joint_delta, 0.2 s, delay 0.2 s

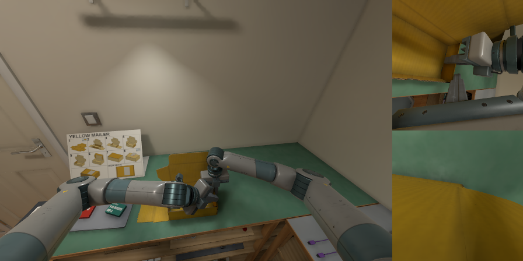R joints 63 27 -77 101 -110 97 -114, 552 -102 33, -7 -2 -100, 8 -100 1, 8. L joints 62 26 -88 127 -148 64 -42, 495 -97 108, 37 -60 -71, 40 -59 71, 0. Torso joints 797. Base. Camera 144 -2 685, 86 -2 -52, -2 -100 0

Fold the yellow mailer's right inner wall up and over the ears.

R500495492492493506501492 L497497495494487490490500 B500500500
